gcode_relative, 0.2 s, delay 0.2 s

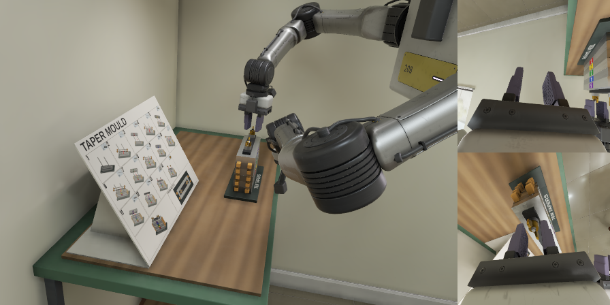R 404 -331 186, 0 0 -100, -91 42 0, 26. L 296 -80 152, -41 -50 -76, 77 -64 0, 38. Base. Camera 532 766 542, -5 -92 -38, -100 2 8

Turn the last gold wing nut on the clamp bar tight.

T1 G91 G1 X9.6 Y-23.5 Z21.6 A0.0 B0.0 C0.0 S59.8
